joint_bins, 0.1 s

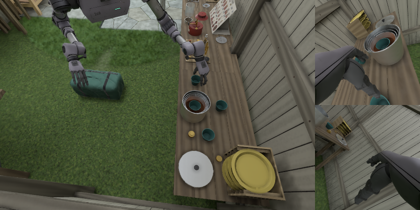R joints -55 15 138 -24 -18 16, 285 -303 1094, 52 -19 -83, 84 26 47, 96, tips 15 -12 123, 26 105 124, 5 106 125, -16 106 122, -40 102 103. L joints 4 31 94 29 -60 3, 509 452 996, 1 0 -100, -100 -1 -1, 96, tips 15 11 123, 26 -103 125, 5 -104 125, -11 -40 66, -27 -38 59. Torso joints 642. Base. Camera 1066 -109 1867, -47 19 -86, 41 91 -2

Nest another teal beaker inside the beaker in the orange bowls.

128 129 128 127 128 130 255 128 128 128 128 128 128 128 128 128 128 128 128 128 128 128 118 134 126 134 138 128 255 128 128 128 128 128 128 128 128 128 128 128 128 128 128 128 128 128 128 128
